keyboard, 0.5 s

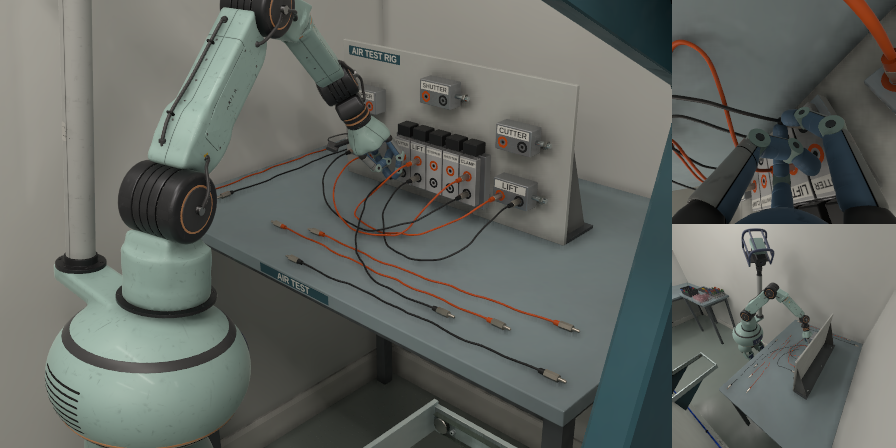R 95 708 1744, 45 88 14, 61 -41 67, 15, tips 0 28 100, 9 0 143, -9 0 143. Base. Camera 778, -2 43 90, 100 4 0

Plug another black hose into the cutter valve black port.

> a1 s1 z10 thumb 0 0 -1 index 18 6 5 middle -17 6 4
